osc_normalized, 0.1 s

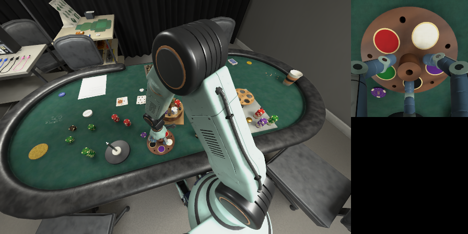R 347 134 798, 0 0 -100, -79 61 0, 50, tips 0 -33 147, 29 17 147, -29 16 147. Base. Camera 39 179 1477, 51 -25 -83, -44 -90 0

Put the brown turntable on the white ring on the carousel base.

[0.000, 0.000, 0.000, 0.000, 0.000, 0.000, 0.29, 0.000, 0.000, 0.000, 0.000, 0.000, 0.000, 0.000, 0.000, 0.000, 0.000, 0.000, 0.000]
